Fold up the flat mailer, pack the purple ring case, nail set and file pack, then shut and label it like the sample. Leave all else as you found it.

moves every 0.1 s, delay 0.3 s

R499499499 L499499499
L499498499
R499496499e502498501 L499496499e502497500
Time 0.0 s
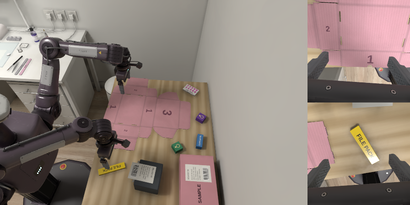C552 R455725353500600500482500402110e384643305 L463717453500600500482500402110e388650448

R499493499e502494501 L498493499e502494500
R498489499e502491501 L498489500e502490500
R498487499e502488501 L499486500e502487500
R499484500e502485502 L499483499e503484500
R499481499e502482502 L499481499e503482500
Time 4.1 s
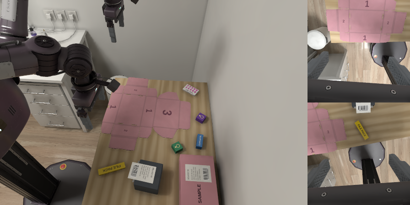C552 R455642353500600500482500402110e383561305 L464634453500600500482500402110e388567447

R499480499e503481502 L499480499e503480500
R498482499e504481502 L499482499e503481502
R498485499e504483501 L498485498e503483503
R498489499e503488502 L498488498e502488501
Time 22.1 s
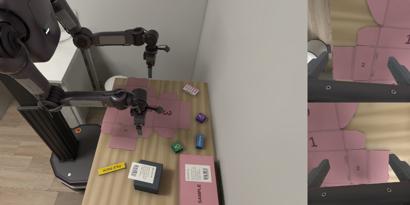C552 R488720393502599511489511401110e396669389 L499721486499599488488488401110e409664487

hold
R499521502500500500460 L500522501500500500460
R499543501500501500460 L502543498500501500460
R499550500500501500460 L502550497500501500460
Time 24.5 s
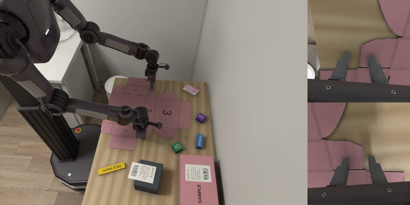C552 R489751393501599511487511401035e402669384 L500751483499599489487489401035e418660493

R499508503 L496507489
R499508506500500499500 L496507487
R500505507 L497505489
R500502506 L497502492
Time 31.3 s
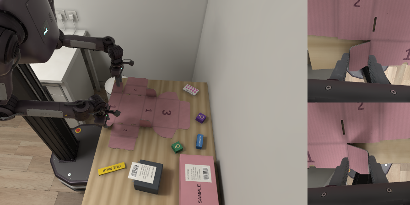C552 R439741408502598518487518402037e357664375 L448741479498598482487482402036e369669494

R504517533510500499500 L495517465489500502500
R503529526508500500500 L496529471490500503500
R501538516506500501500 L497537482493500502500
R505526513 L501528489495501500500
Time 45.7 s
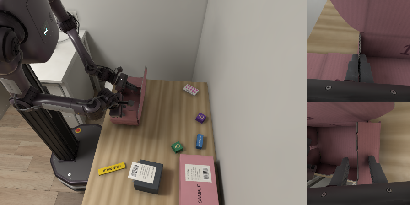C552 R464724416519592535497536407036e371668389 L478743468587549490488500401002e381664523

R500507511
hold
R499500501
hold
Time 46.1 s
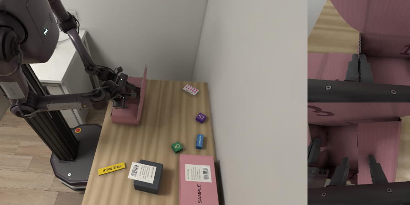C552 R465729430519592535497536407036e373669381 L478743468587549490488500401002e381664523

R502506502498500499500
R505515506492501497500
R507521505489503494500
R506524500488503493500
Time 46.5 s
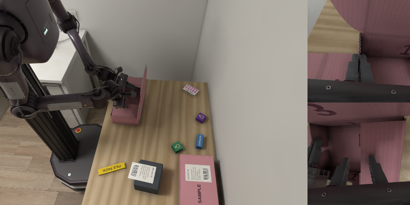C552 R465729431520592535497536407036e373669381 L478743468587549490488500401002e381664523

R506522496488503492500
R505520493489504491500
R504517490490504490500
R504515489490504490500
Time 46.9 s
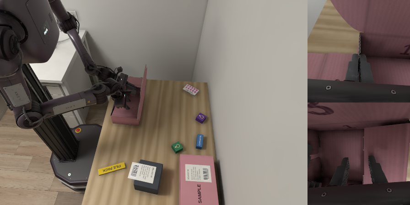C552 R467736433526594523497524403036e382669368 L478743468587549490488500401002e381664523

R504513487490504490500
R504511487491504490500
R504508489493503492500 L498507497500502501512
R502504494497502496500
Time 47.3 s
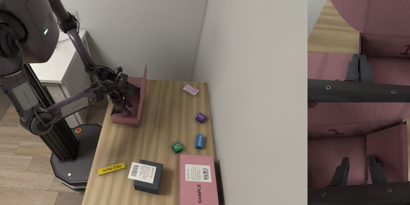C552 R469744430539592505494508401035e394667361 L478743468587549490488500401002e381664523

hold
hold
hold
hold
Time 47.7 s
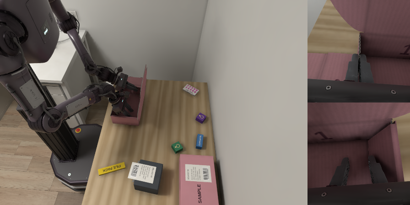C552 R471749426551586491488497401035e401666361 L478743468587549490488500401002e381664523

L500502500
L503497500
L511497499
L521501498
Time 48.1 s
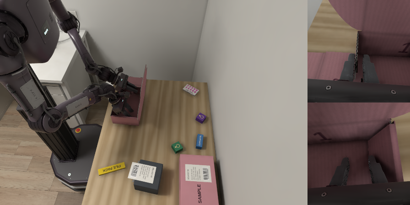C552 R471749425551586491488497401035e401666361 L478743468585551488486500401014e381664524

L520503498
L510502499
hold
hold
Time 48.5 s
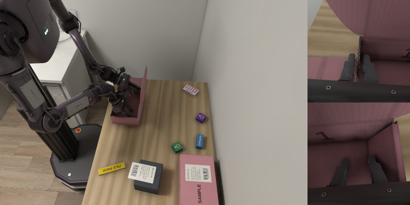C552 R471749426551586492488497401035e401666361 L482743467586550488486500401014e383664522

L499499500500500500486
hold
hold
hold
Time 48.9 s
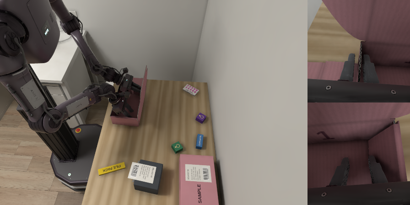C552 R471749426551586492488497401036e400666361 L485744467586550488486500401014e385665521

hold
hold
hold
hold
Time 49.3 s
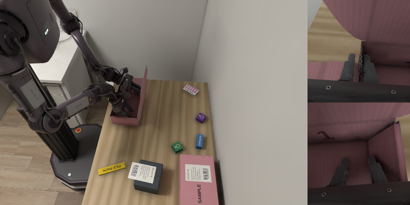C552 R471749426551586492488497401036e401666361 L485744467586550488486500401014e385665521

R500500495498501499500 L500500502
R500501488494503497500 L500500505
R501502483493504495500 L501500508
R500502482494504495500 L501500512
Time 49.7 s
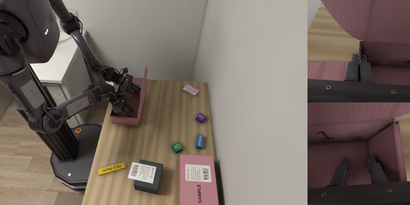C552 R471749425551586491488497401035e400666361 L485744467586550488486500401003e385665521

R498503480495503497500 L502500516
R497503478 L504500519502496499500
R496505480497502499500 L505500519
R497508483497503499500
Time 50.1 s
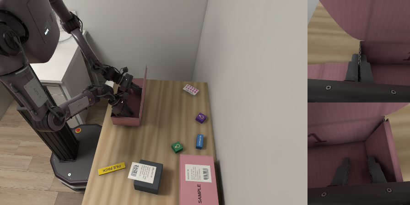C552 R472749421556581484484491402033e404666362 L484744467585551484483498401003e385664522

R497511487497503498500
R498514488497502497500 L506500517
R498516489497502498500 L506500515
R498515491499502498500 L506500512
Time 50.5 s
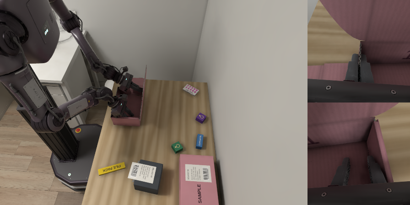C552 R472749419558579483484491402032e404666361 L484744467584551483482498402003e385663524

R499515495 L506500508
R499515498500502498500 L506500505
R500515500 L505500503
R500514501501502497500 L505500502
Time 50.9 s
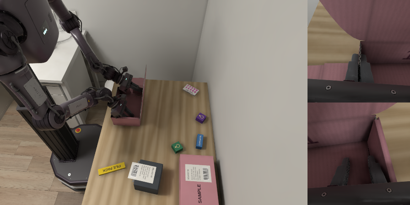C552 R472751419561577481484489402033e404666364 L484744467585551485483499401003e385664523

R500510503 L504500501
R500504506502502497500 L504500500
R500498510503502498500e503500505 L503500500
R499491512503502499500 L501500499
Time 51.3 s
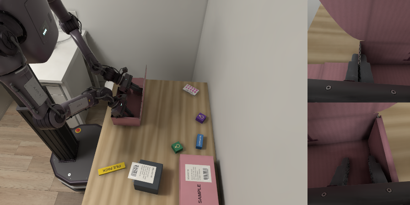C552 R472752419559578480484487402035e405666365 L484744467585551488486500401003e385664521

R499489510502502499500
R499492505
hold
R499499499500500499500
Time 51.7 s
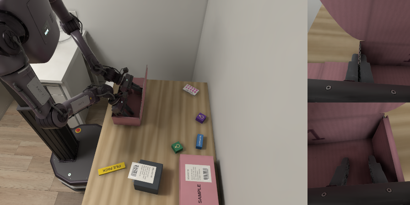C552 R472749423557580480483488402036e406666366 L486744467586550489487500401003e385665520

hold
R500499500
R499496500501500501500
R494482501503498505500 L499500498
R489467500506496508500 L499500496500500500510
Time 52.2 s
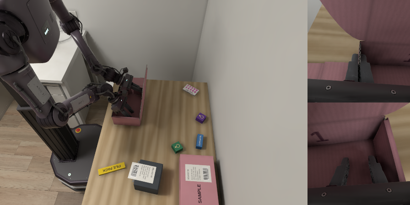C552 R472748424558579480482489402036e406666366 L485744467586550489487500401003e385665520

R485461493507495507500 L499499496500500500505
R483466484506496504500 L499499498500500500513
R487486475505497502500
R493508471503498501497 L499499501500500500513
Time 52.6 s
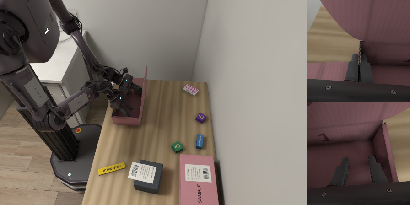C552 R470743425554583484485491402036e404665359 L485744467586550489487500401003e385665520

R501526480502499500500e482499493 L499498502
R509537492501500499485 L499498503500500501523
R512537498 L493496504501499506500e500495511
R510530500500500500482 L486491505501498511500
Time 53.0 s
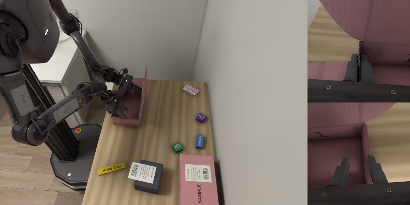C552 R464734415549587495491499400036e393661346 L485744466586550489487500401006e384665520

R505517500 L482487504501497514500
R500507500500500500496 L481486503502497515505
R499504499 L483484502502499515500
R499507498 L486484503501500515500
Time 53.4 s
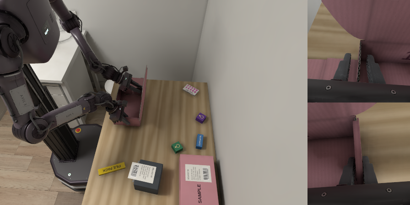C552 R469749412550587495491500400011e392664351 L482741468581558490489499401029e384663525

R498510497 L489487506501500516500
R498513496500500500496 L492490510501501516500
R498514496 L496495517501502515500
L498501524500503515500
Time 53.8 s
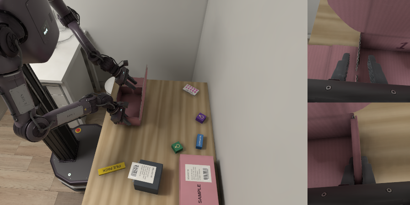C552 R470751413550587496491500400010e392664352 L475735469566575493491499400034e381659532

L500504527500504516500
L500505529500504516500
L500505529500503516500e512509485
L499504529499503516500e521508485
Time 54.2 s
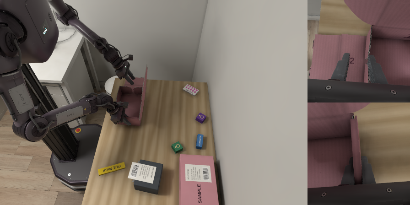C552 R470751413550586496490501400009e392664352 L472732477547588493489498401034e378658533

L499504529499504517500
L499505528500504517500
L499506525500504516500
L499509521500503515500
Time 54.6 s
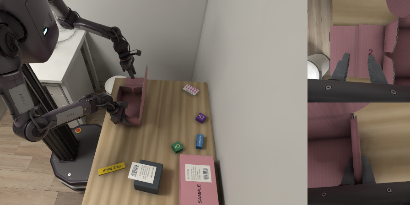C552 R470751413550586496490501400009e392664352 L472734489528596491485495401034e383662528

R498514496499499501500 L499517516500502510500
L500524512500501505500
L500532506500501502500
L501534501
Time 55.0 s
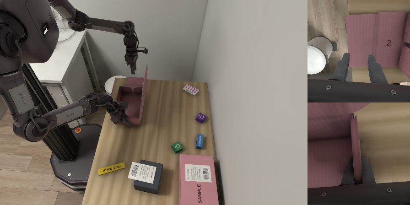C552 R470751413550586496490501400009e392664352 L471737502501599489482489402034e398661524

L500522499
hold
hold
hold
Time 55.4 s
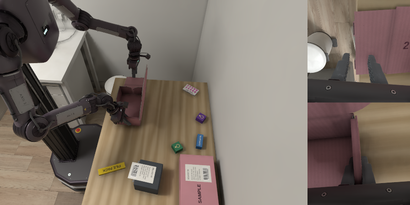C552 R470751413550586496491500400009e392664352 L471750506495599488481488403034e402660523

hold
hold
L501500498
hold
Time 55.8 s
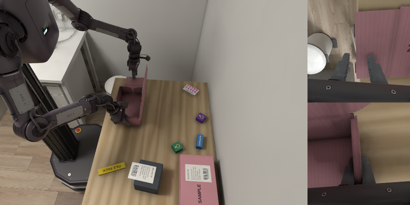C552 R470751413550586496491500400009e392664352 L471752506496599488481488403034e402660523

L501500498
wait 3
L502505498
L503509497501500500500
L502506494
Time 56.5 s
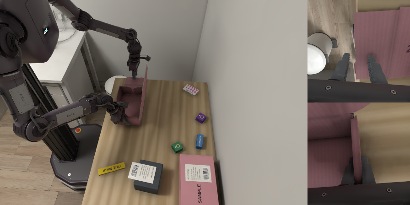C552 R470751413550586496491500400009e392664352 L471752505496599489481488403034e402660523

L500501492
L500500490
L499500489
L500498491499500497500
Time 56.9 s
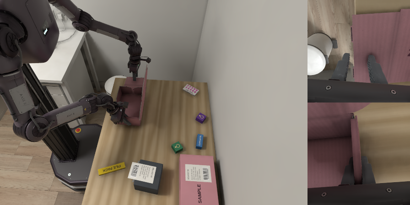C552 R470751413550586496491500400009e392664352 L472755504496599489481489402033e403661522

L500496492498501494500
L499495492497501493500
L499495492496501492500
L499496492496502491500
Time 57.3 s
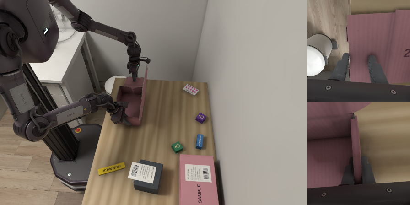C552 R470751413550586495491500400009e392664352 L472754502498599490482490402035e401661522

L500496491496501491500
L500494490494498490500
L500492489492494489500
L500490488490492493500
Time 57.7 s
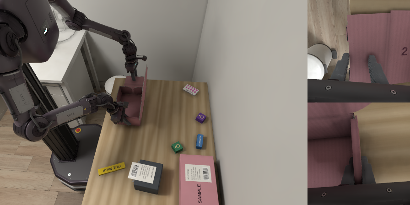C552 R470751413550586495491500400009e392664352 L471752502512598487480490403035e392661526

L500489487489490498500
L501489485488490501500
L500487482487492503500
L500482473488499504500
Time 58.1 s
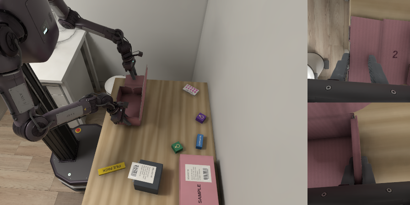C552 R470751413550586496491500400009e392664352 L472748501526594480489482402035e382661529

L500478465490507505500
L500475464494511505500
L498474465497512505500
L496474465499509504500
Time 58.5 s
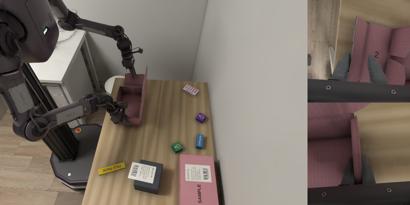C552 R470751413550586496491500400009e392664352 L472741493524592468497467406034e381662526

L496476463500505502500
L496480462
L496484460e508500495
L496492459e508500495
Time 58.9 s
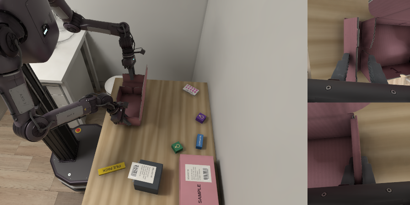C552 R470751413550586496491500400009e392664352 L471731481514591462486464408034e389663523

L497502460
L497511463499500500500
L497516469
L498512481
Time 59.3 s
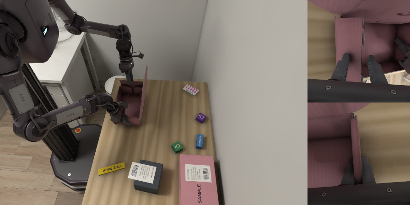C552 R470751413550586496491501400009e392664352 L469724462513592462485464408034e393664520

hold
L500501498
hold
L501503498500500500500
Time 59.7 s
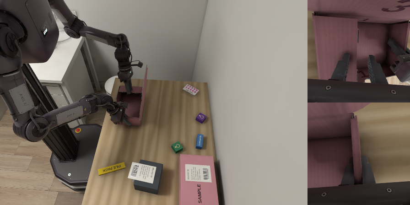C552 R470751413550586496491501400009e392664352 L468729452513592462485464408034e393666514

L503511494505499497500
L506520492509498493500
L507523494510497491500
L507523500510497490500
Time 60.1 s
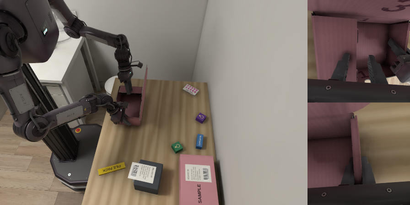C552 R470751413550586496491500400009e392664352 L468730451513592463485465408034e393666514

L507521504510497490500
L507519507509496489500
L507516509508496488500
L507514510508496488500
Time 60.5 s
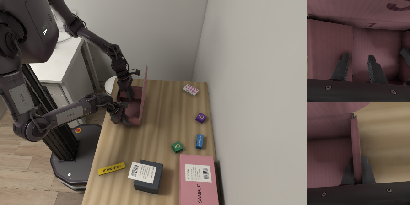C552 R470751413550586496491501400009e392664352 L470738449525594477485480403034e392665516

L508512511508495488503
L508510512507495488500
R498513494 L508507515507495490503
R497513491 L508505517507495492503
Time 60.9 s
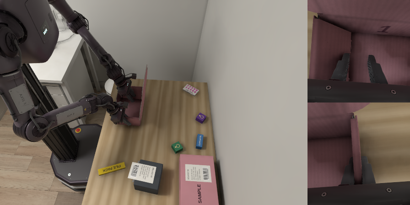C552 R470751413550586496491500400009e392664352 L473746452542591491488496401033e395663521

R497513487 L507503517505496494500
R497513484 L508502522505496495500
R496513481 L508503525504496496503
R496513479 L507504526503497497503
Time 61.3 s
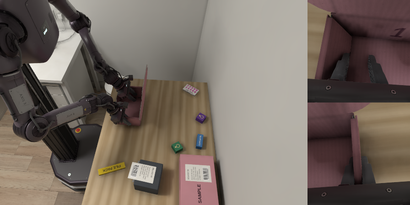C552 R470751413550586496491501400009e392664352 L475749457556583504495508400034e399662521

R496513478 L507507523
R496513479 L506510518503498497500
L506514517503498496500
R496513480 L506517516502498496500
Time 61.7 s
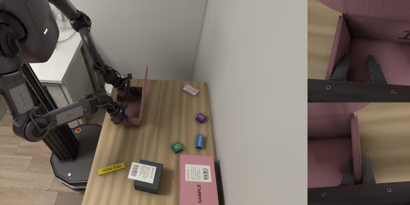C552 R470751412550586496491501400010e392664352 L476749461559581505497509400032e400661522

R496513483 L505516514
R497513485 L504515511501498499500
R497513488 L504515508500498498500e503502495
R497513491 L504515504
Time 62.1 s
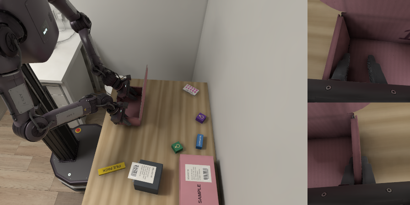C552 R470751412550586496491501400010e392664352 L476750461563577507498510401033e400662520

R497513493 L504515503
R498513494 L503514501
R498513495 L503510498498498499500
R498513496 L502504495498498500500
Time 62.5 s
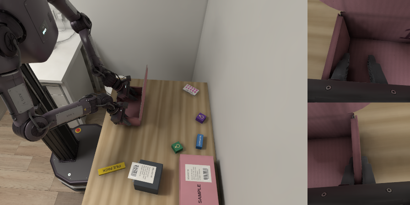C552 R470751412550586496490501400009e392664353 L476751460563577508498512401033e402662519

L501496492498498501500
R498513497 L499490489498499501500
L499491492498499500500
hold
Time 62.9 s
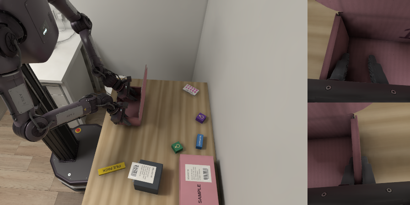C552 R470751412550586495490500400009e392665352 L476751460562578509498513401035e402662518

hold
L501500499
L500497499500500501500
L494484498498502506500
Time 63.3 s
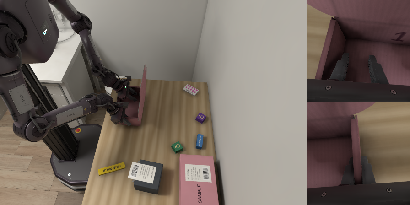C552 R470751412550586496490501400009e392665352 L476748457561579508499511401036e402662518

L489469498496504510497
L487462504495504509500
L489463511494504508500
L497475521493504508500e467497516
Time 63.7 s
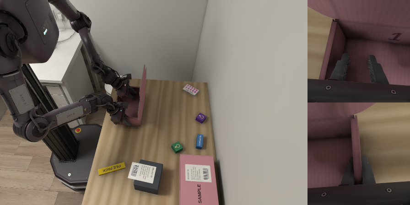C552 R470751412550586496490500400009e392665352 L474743457556583505497509400036e400662521

L504489531493504509483e468501505
L506495537492504511500e475504495
L506496540492504512490e487506490
L509497539492504512500e506506489
